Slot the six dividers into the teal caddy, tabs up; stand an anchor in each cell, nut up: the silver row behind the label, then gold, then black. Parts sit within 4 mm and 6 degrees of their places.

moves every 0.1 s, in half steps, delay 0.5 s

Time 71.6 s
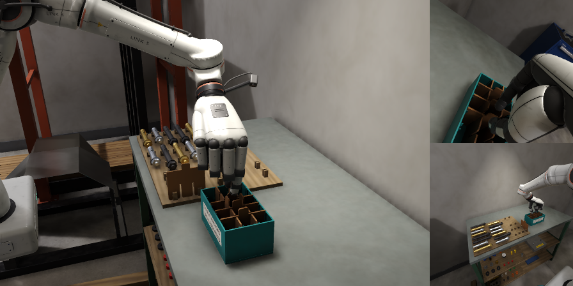C524 R507606436502600492521492402010t521544676i522589678m509561605r486557591l469557583e396513455

R427490585l500500501
R440496569503498503500
R456506551
R476518527
R490522510
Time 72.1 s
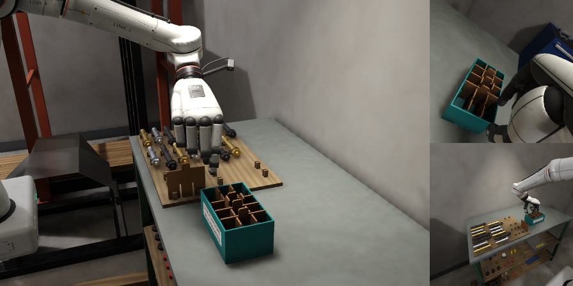C524 R491603456503600492522492403022t521536676i522596678m509562605r486557593l470556584e384508459

R498514501
R499504498
hold
hold
R499506498t500502500i499497500
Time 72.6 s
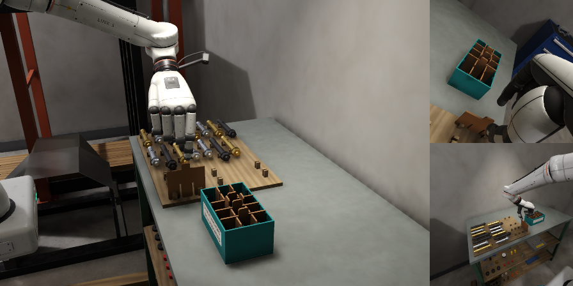C524 R479604470503600493523492403022t521536676i522596678m509562605r486557594l470556585e380507461

R499512496t500508500i500491500
R498516494t500511500i501488500
R498514494t500510500i502487500
R501516494500498500500t500510500i501494500
R501514494t500502500i501496500
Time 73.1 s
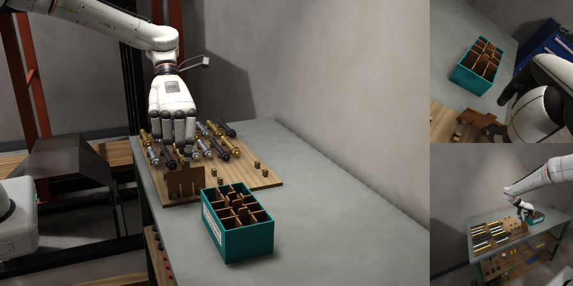C524 R479606470502600493523493403022t521536676i522596678m509562605r486557594l470556585e380507461

R499514496t500503500i500498500
R499512496t500500499i500497499
Rt500506499i500493498m500500498r500500498l501500498
R499502498t500499500i499500500m500500501r499500500l501500500
Rt500503499i500497499m500500499r500500499l500500499
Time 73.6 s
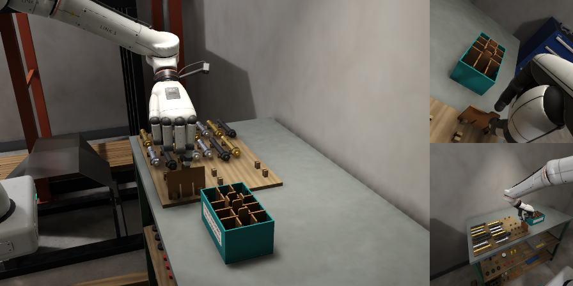C524 R479610469502600493524493403000t521550676i523582678m509561605r486557594l470556585e382508461

Rt501507498i501493498m500500496r500500496l500500496
Rt501513496i502487495l501500496
Rm500500495r500500496l501501496
Ri502490496m500500496r500500496l501501497
Rm500500496r500501496l501501497
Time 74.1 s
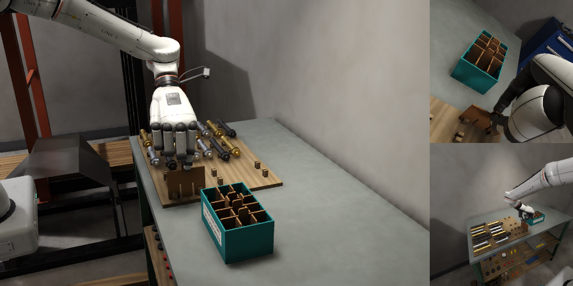C524 R479613469502600493524493403000t521552676i523578678m509561605r486557593l470556584e382508462

Rm500500496r500501496l500501497
Rt501510497m500500496r500501496l500501497
Rm500500496r499501496l500501497
Rm500500496r499501497l500501497
R499490498m500501496r499502498
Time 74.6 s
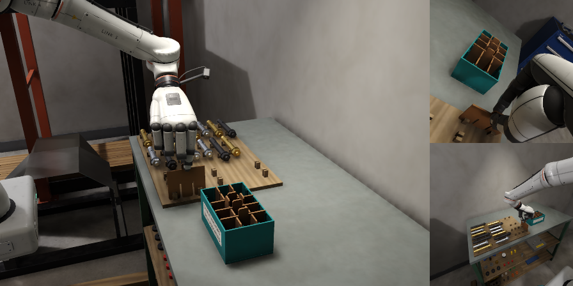C524 R479613469502600493524493403000t522555675i524574676m509562598r486557587l470557578e382508462

R499476498
R499460498
R499448498m500501499r500502499l500501499
R499432498
R500418497
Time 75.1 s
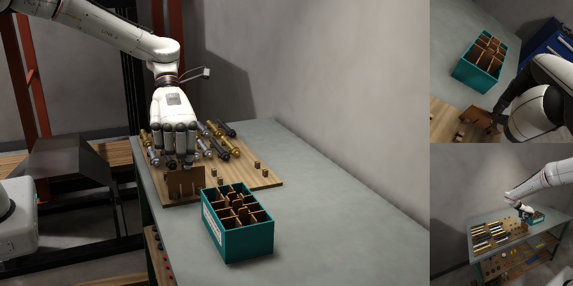C524 R479613469502600493524493403000t522555675i524574676m509562592r486559581l469559573e382508462

R508416491
R521426475
R540448457
R561472435
R572494426
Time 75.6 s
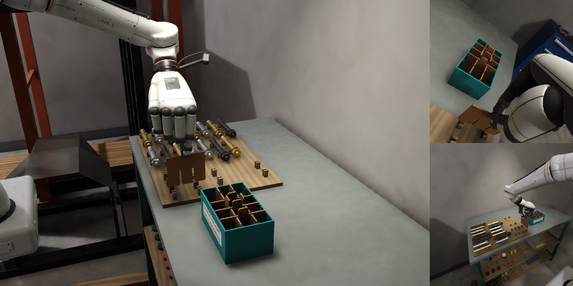C524 R479599469502600493524493403000t522555675i524574676m509564589r486561580l469560572e377506459

R573502422
R567504427
R551508443
R534512462
R516518482
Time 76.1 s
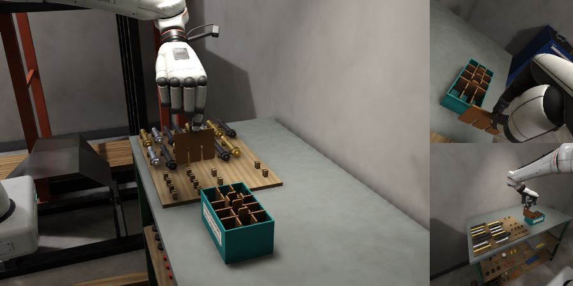C524 R490584458501600494524494403000t522555675i524574676m509564589r486561580l469560572e383507457

R505518493
hold
hold
hold
hold
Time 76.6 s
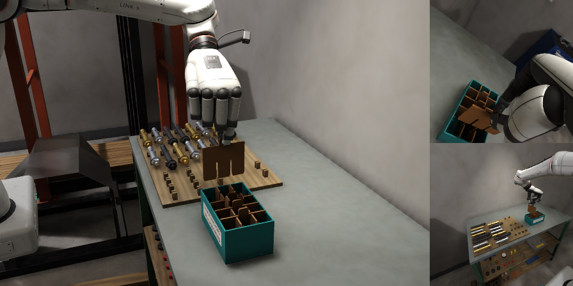C524 R505586443501600494524494403000t522555675i524574676m509564589r486561580l469560572e392511455

hold
R496510498499504498500
R494522499499508498500
R496526501500506500500
R497522500
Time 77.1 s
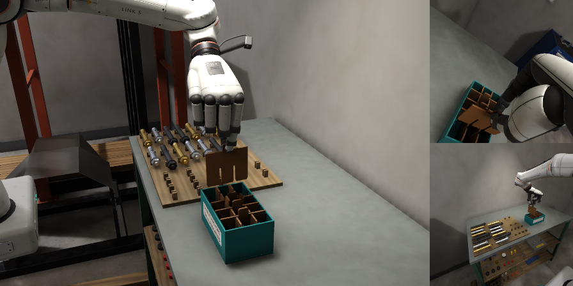C524 R505588442502600493524493403000t522555675i524574676m509564589r486561580l469560572e392511455

R496520498
R496520498
R499524498
R499532498
R499542498
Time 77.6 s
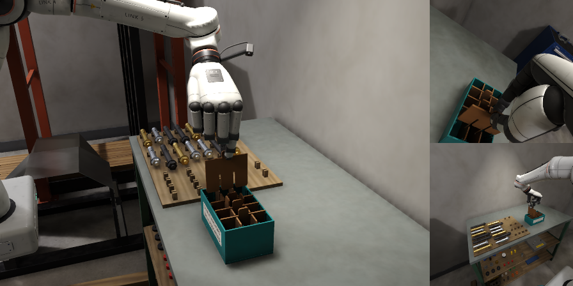C524 R505594443502600493520492402000t522555675i524574676m509564589r486561580l469560572e394512456

R499548498t502511497i501491497
R497552500
R497548500
R497538500i502489496
R497524500
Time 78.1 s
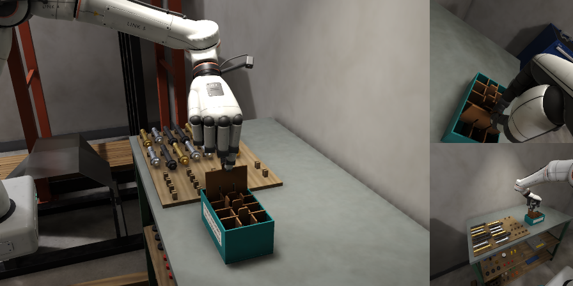C524 R505602442502600493520492402000t522555675i524574676m509564589r486561580l469560572e395513456

R497510500
hold
hold
Rt501505498i501494498
Rt500499500i500499500
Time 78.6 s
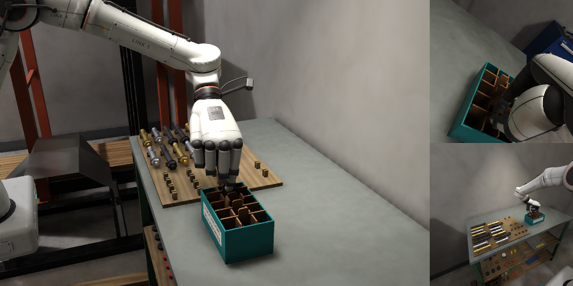C524 R505614442502600493520492402000t522556675i524575677m509564589r486561580l469560572e399515457

Ri500501500
Rt500499500i500502500
Rt500498500i500502500
hold
Ri499502500
Ri499503500m500500503r500499502l500499502
Rt500498501i499504501m500497506r500496505l501497504
Ri499504501m500498511r500495506l501497508
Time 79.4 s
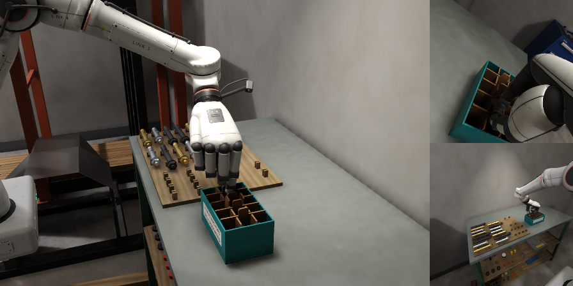C524 R505615442502600493520492402000t522553675i524577677m509564589r486561580l469560572e399515457

R499498498t500498501m500500507r500498508l501499504
Ri500502500m500500504r500500506l500500502
Rt500499500i500501500m500500503r500500503l500500502
R497488500m500500503r500500503
R497472500m500500503r500500503l501500502
R498458504t500494500i499506500m500500503r500500503l501500502
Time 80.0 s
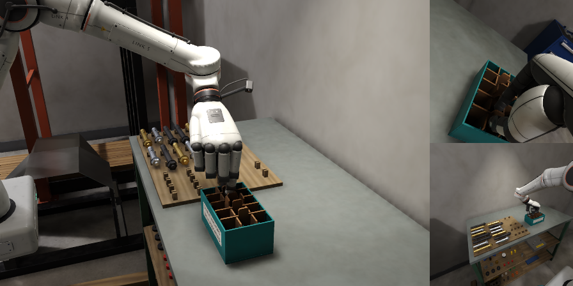C524 R505615442502600493520492402000t521551676i523582678m509562599r486556587l469557579e399515457

R497448513t500489500i499511500m500500503l501500502
R495454532502494499500t500488500i499512500l500500502
R491474556503482500500l500499502
R487492580503472500500
R484500601504464499500l501499501
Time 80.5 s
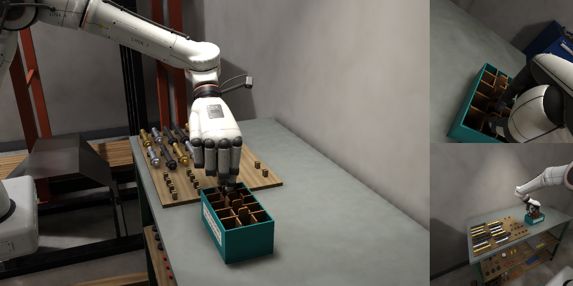C524 R505610443502600493520492402003t521548676i523584678m509562604r486557593l469557582e397514457

R483502612506460498500
R481508616509458498500
R481512619509456498500
R481512616509456498500
R481510616509456498500
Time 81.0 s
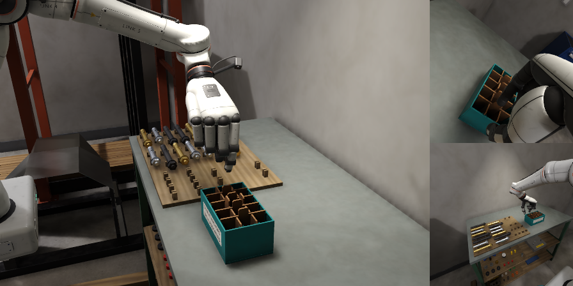C524 R503604461503600495539494408021t521537676i522596678m509562606r486557594l470556584e390511460

R481512616512458498500
R484512616512458498500
R484514616509456498500
R484512616509456498500
R484512616512456498500
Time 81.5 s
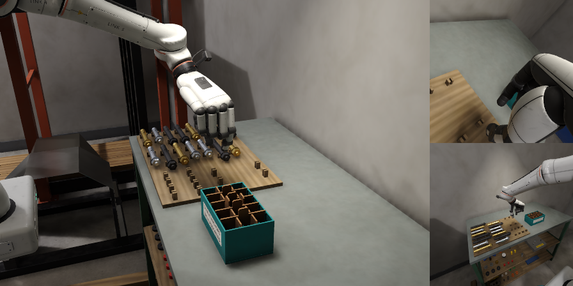C524 R498607494505600502573498431021t521537676i522596678m509562606r486557594l470555584e383509464

R484512613512458498500
R484512616510458500500
R485512618509456498500
R486512617510456497500
R485512615512456498500
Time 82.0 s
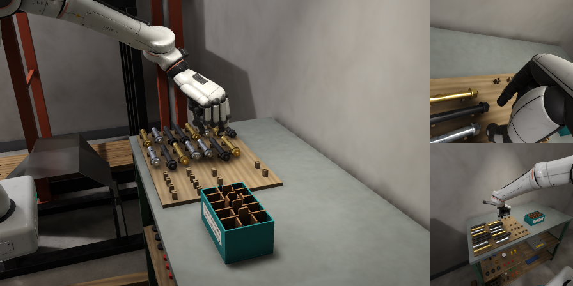C524 R494611527503599510594501466021t521536676i522596678m509562606r486557594l470555584e383510469

R485510612512458498500
R488512597510464497500
R491518577509472498500
R495522551507480499500
R499524521
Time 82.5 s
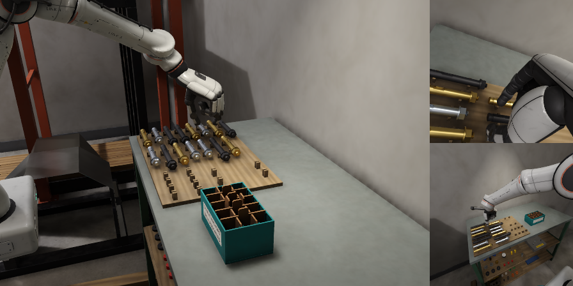C524 R490615560498599516600501507021t521536676i522596678m509562606r486557594l470555584e387515478

R501518504
R500508497504500499500
hold
hold
hold
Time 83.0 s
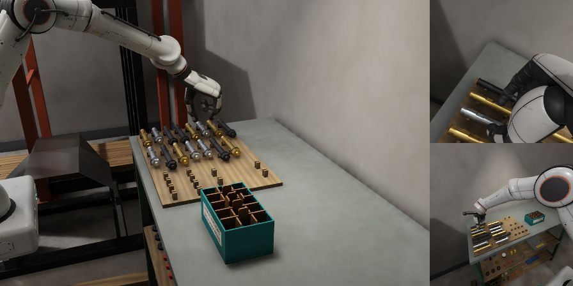C524 R487621579495598518595500530021t521536676i522596678m509562606r486557594l470555584e392521485

hold
R499502498t500503500i499497500
R497504497t500505500i499495500
R497506497i500495500
R497504497t500504500i501494500
R496504498500498500500t500504500i501495500
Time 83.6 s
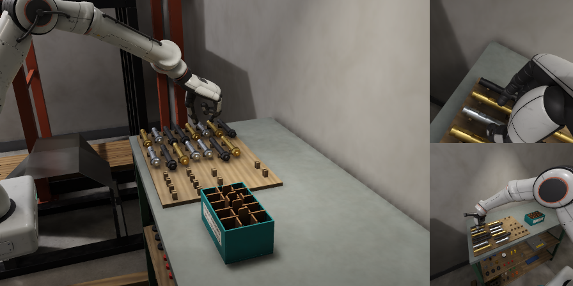C524 R487622579495598520595499530021t521536676i522596678m509562606r486557594l470555584e392521485

R495504497
R497506497t501500500
R497506497t500505499i500494498m500500498r500501499l500500499
R497506497t500501500i500498500m499500500r500501500l500500501
R497508497t500505499i500495499m500500498r500501499l500500499
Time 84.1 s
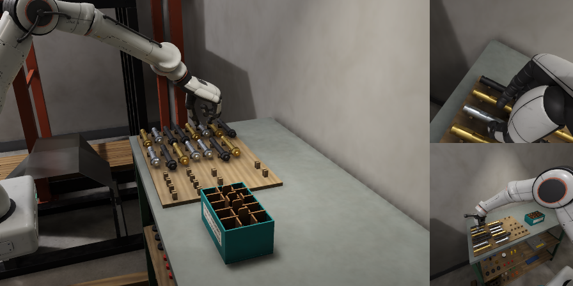C524 R487624579495598520595499530011t521543676i522589678m509562605r486557594l470555584e393521485

R500510497t500499501i500503501m500500501r500500501l500500501
R500510497
R500510497i499504501
R497510497
R497510497
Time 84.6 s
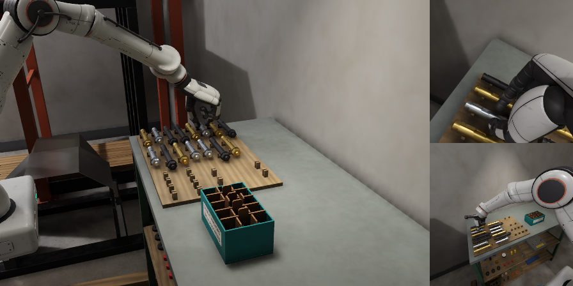C524 R487627579495598520595499531005t522547676i522584678m509562604r486557593l470555584e393522486

R497508497
hold
hold
Ri500501500
Rt500506500i501494500
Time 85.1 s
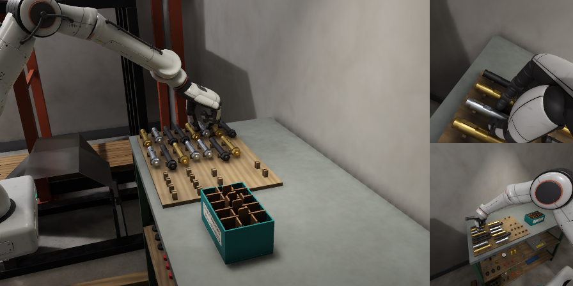C524 R487630579495598520595499531007t522546677i522587678m509562605r486557594l470555585e394523487

hold
Rt499501500i500497500
Rt500506498i501494498m500500499r500500499l501500499
Rt501512496i502489496m500500495r500500496l501500496
Rt502517494i503485494
Rm500500495r500500496l501501496
Rt501516495i502484495m500500496r500500496l501501496
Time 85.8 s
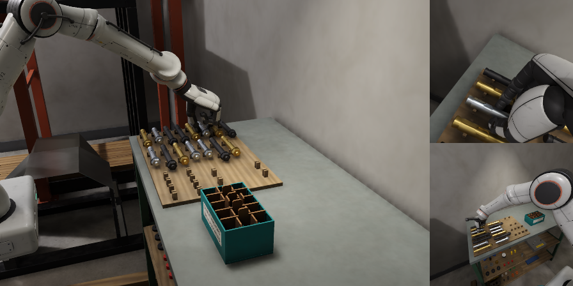C524 R486631579495598520595499531004t522548678i522584679m509562605r486557594l470555585e394523487

Rm500500496r500500496
Rm500500496r500501496l500501497
Rm500500496r499501496l500501497
R500496497m500500496r499501496l500501497
Rm500500496r499501496l500501497
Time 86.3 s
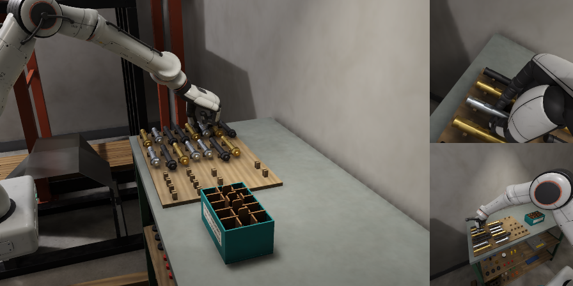C524 R486631579495598520595499531003t522549676i523583678m509562600r486557589l470556580e394523487

R500494497m500500496l500501497
hold
R500494497m500501498r500502498l500501499
hold
hold
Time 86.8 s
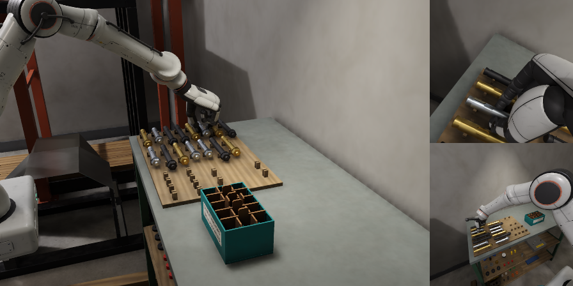C524 R487631579495598520595499531003t521549676i522583678m509563593r486558583l470558575e394523487

R500480497
R500464497
R500448497
R499446493
R505452478
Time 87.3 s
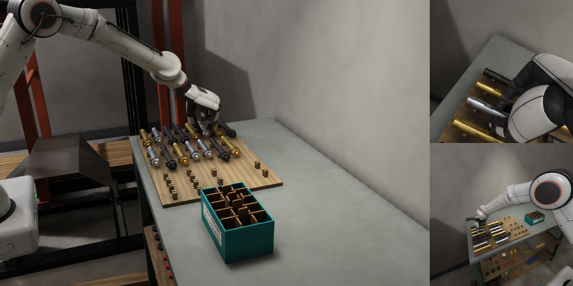C524 R487631579495598520595499531003t521549676i522583678m510564590r486560580l469559572e394523487

R513466456
R523482430500500500500
R531492411497500500500
R535496400
R535498394t503516496r500501499
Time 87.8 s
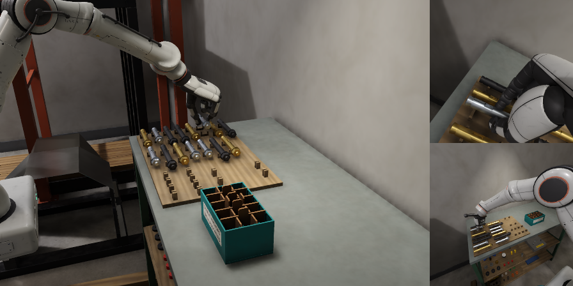C524 R487620578495598520595499531003t521549676i522583678m510564590r486560580l469559572e391519483

R535498394497500500500
R533496398
R534496395497500500500
R534496395
R535498394497500500500
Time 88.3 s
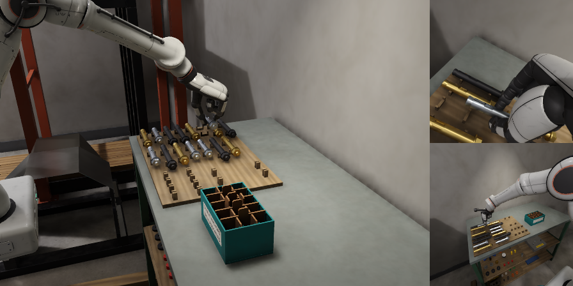C524 R495618556495598519595499531003t521549676i522583678m510564590r486560580l469559572e391515473

R535498397
R533498398497500500500
R532498397496500498500
R531500402
R526508417497502500500
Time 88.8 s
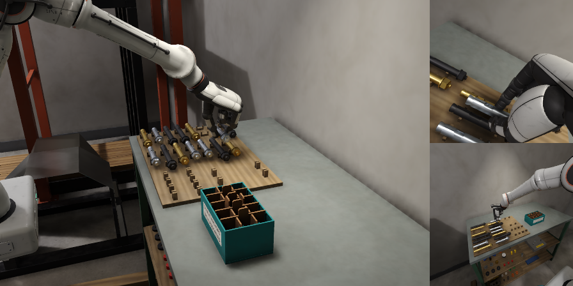C524 R504618527495598518595499531003t522549677i522583678m510564590r486561579l469559572e392512463

R517528442
R507544471
R501548489
R499538496t501512496i502488496
R497524500t500504499i500496499
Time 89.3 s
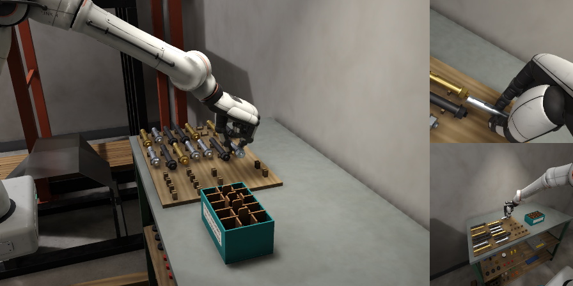C524 R514618501496599516595499531003t522549677i522583678m510564590r486561579l469559572e395513455

R497516500t500499500i500501500
Rt500499500
Rt500499500i500502500
R497498500t500498500i499502500
R497500500t500495500i499506500m500499502r500499502l500499502
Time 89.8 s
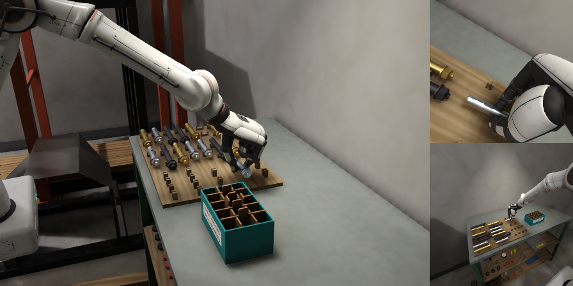C524 R516629494496599515595499531003t522549677i522583678m510564590r486561579l469559572e400516455

Rt500490499i499510499m500501505r500496504l500500504
R497498497t500491499i500510499m499500507r500497509l500499505
R501496486506500501500t500494500i500506500m500496508r500499506l501497508
R509494472510500502500m500497507r500500504
R511494460507500502500m500500507r500500503l501499503
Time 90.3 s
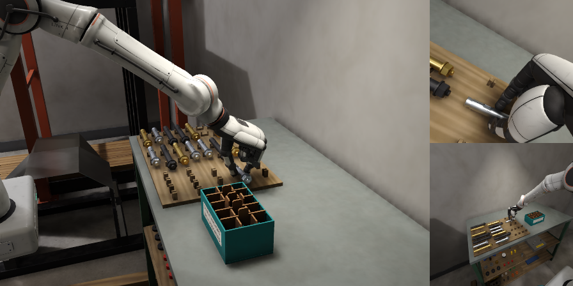C524 R516631495496599515595499531008t522546677i522586679m510564590r486561579l469559572e401516455

R512498457504500502500m499502505r500500503l501500502
R509500464m499500503r500500503l501500502
R507500474m500500502r500500503
R501498486r500500503l500499502
hold
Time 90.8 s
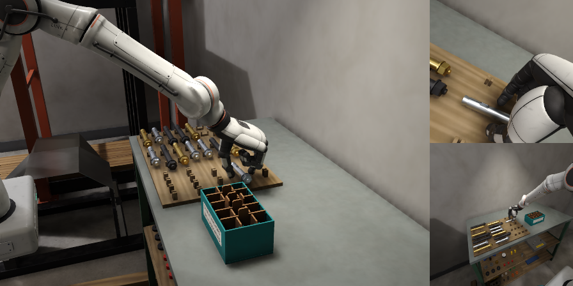C524 R517630491495598519595499531022t521536677i522597678m509560600r486557588l469556582e402517452

R499498498
hold
hold
hold
R497498503
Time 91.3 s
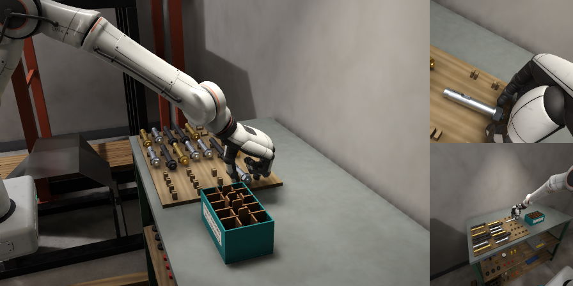C524 R519630484495598520595499531022t521536677i522597678m509562605r486557593l469555585e404518450

R495500504
hold
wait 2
R500500497502498499500
R503502497502496499500t500504500i500496500
R503502497500496500500t500506500i500494500
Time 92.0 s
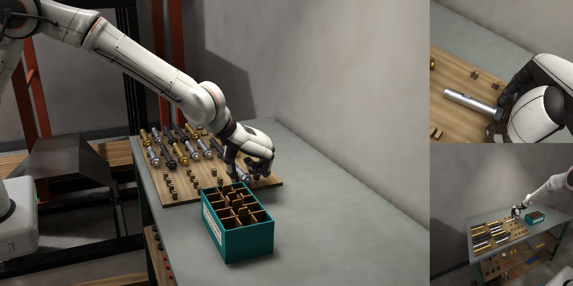C524 R519631484495598520595499531022t521536677i522597678m509562605r486557593l469555585e404518450

Ri500494500
Rt500505500i500494500
Rt500505500i500493500
Rt499505500i500493500
Rt500502499i500496499
Rt500507498i501491497m500500498r500500498l501501498
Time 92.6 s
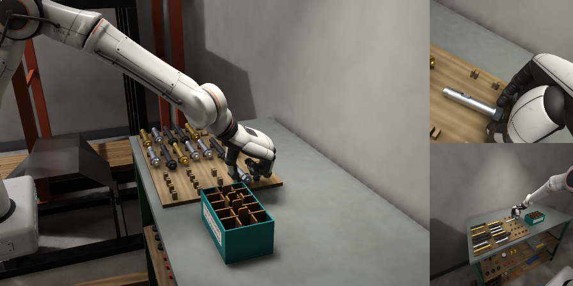C524 R520631484495598520594498533016t522540677i522593679m509562605r486557593l469555585e405518450

Rt501513496i502486495m500499495r500500496l501501496
Rt501516495i502485495r500500496
Rt501516495m500500495r500500496l501501496
Rt501515496i502485495m500500495r500500496l501501496
Rr500500496
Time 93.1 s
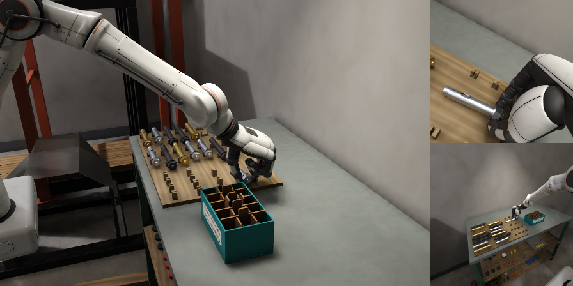C524 R520631484495598520594498533010t521544677i522587679m509562605r486557593l469555585e405518450

Rm500500496r499501496l500501497
Rm500500496r499501496l500501497
R498494501
R497484503499500498500m500500496r500501497l500501497
R495470509496500498500
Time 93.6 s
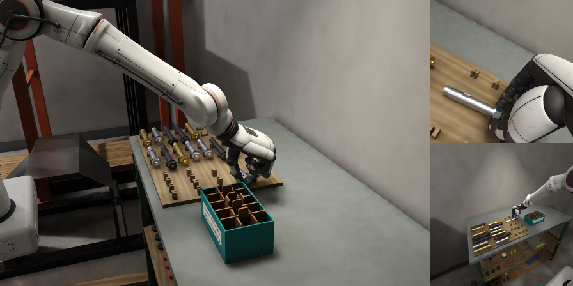C524 R520631484495598520594498533007t522546676i522586678m509562598r486557587l470557578e405518450

R493452516495500497500m500501497r500502498l500501498
R490440523493500498500
R486436534493500498500m500502498r499502499
R483436545493498498500
R479444553
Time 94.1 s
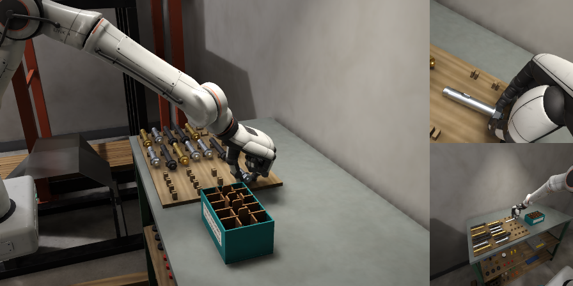C524 R519630484495598520594498533007t522546676i522586678m510562592r486558581l469559574e403517450

R478452562
R478464562500500500500
R479470556
R485466538
R492454519
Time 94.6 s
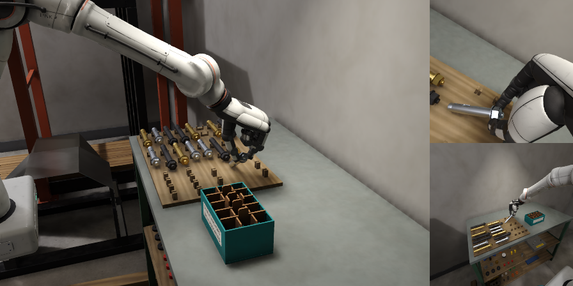C524 R516614493498599514594498533008t521546676i522586678m510564589r485560580l469559573e394512454

R495446494
R495442475
R492440452498504501500
R484446439494510499500
R473458435489518499500
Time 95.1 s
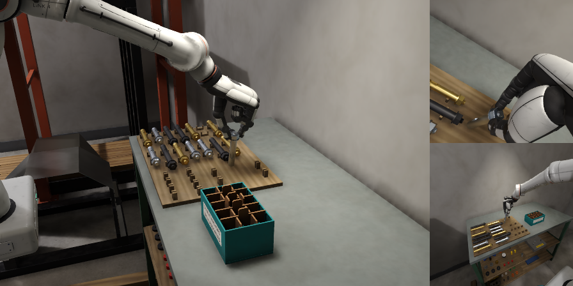C524 R512605507498599513594498533008t521546676i522585678m510564589r485560580l469559573e389510457

R461470433483524501500
R457476437480528501500
R455478438477530500500
R454478437477530500500
R457478434477530500500
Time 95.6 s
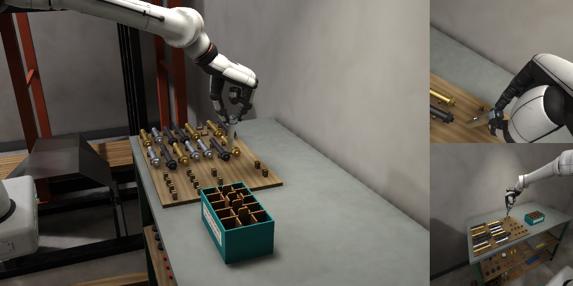C524 R509590496499599511596498527008t521546676i522585678m510564589r485560580l469559573e379506453

R463478429477528500500
R469480420478526502500
R482484409483522501500
R501490399486516501500
R516496396491508502500
